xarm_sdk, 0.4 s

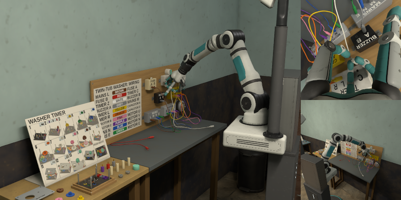R 668 -342 242, 57 -10 -82, 80 -14 58, 18, tips 0 -16 132, 109 -35 132, 11 14 133, -11 13 133, -112 -36 130. Base. Camera -255 1889 721, 42 -88 -22, -90 -43 0
arm.set_servo_cartesian([668.5, -341.6, 242.3, 144.6, -0.1, 80.4])
arm.set_gripper_position(99)
arm.move_thumb(0.0, -16.4, 131.6)
arm.move_index(109.4, -35.3, 132.4)
arm.move_middle(11.3, 13.8, 133.3)
arm.move_ring(-11.0, 13.3, 133.2)
arm.move_little(-111.8, -36.4, 130.1)
base.move(0.0, 0.0, 0.0)

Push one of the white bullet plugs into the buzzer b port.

arm.set_servo_cartesian([655.6, -337.2, 245.8, 144.4, -1.2, 80.5])
arm.set_gripper_position(22)
arm.move_thumb(0.0, -17.0, 132.9)
arm.move_index(112.9, -36.4, 128.8)
arm.move_middle(-2.6, 12.9, 126.5)
arm.move_ring(1.0, 11.5, 126.7)
arm.move_little(-113.4, -36.9, 128.5)
base.move(0.1, 0.0, 0.0)
